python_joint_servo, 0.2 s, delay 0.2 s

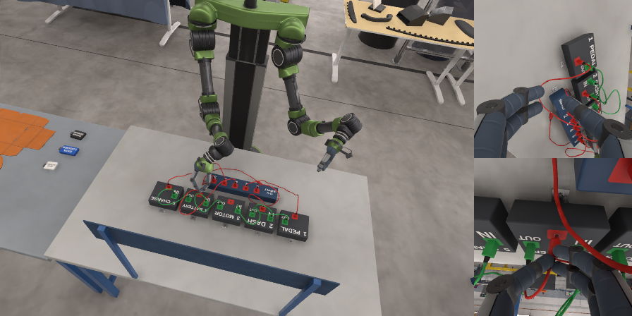R joints -27 29 81 122 87 115, 732 -46 87, 68 -2 -73, -11 99 -13, 0, tips 0 -8 145, 12 9 145, -12 5 145. L joints 46 29 109 64 -96 140, 555 485 222, 41 -23 -88, 79 -40 47, 23, tips 0 21 145, 12 -19 147, -12 -20 147. Torso joints 587. Base. Camera 1401 190 1203, -63 -7 -78, -21 97 8
right.servo_j([-0.467, 0.511, 1.409, 2.130, 1.515, 2.004])
right.gripper.move(0.000)
right.move_thumb(0.000, -0.008, 0.145)
right.move_index(0.012, 0.009, 0.145)
right.move_middle(-0.012, 0.005, 0.145)
left.servo_j([0.808, 0.506, 1.898, 1.111, -1.678, 2.449])
left.gripper.move(0.023)
left.move_thumb(0.000, 0.021, 0.145)
left.move_index(0.012, -0.019, 0.147)
left.move_middle(-0.012, -0.020, 0.147)
torso.move(0.587)
base.move(0.000, 0.000, 0.000)

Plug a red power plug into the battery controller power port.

right.servo_j([-0.478, 0.510, 1.357, 2.129, 1.502, 2.044])
right.move_thumb(0.000, 0.007, 0.138)
right.move_index(0.012, -0.002, 0.142)
right.move_middle(-0.012, -0.004, 0.142)
left.servo_j([0.805, 0.510, 1.887, 1.107, -1.674, 2.446])
left.move_thumb(0.000, 0.021, 0.146)
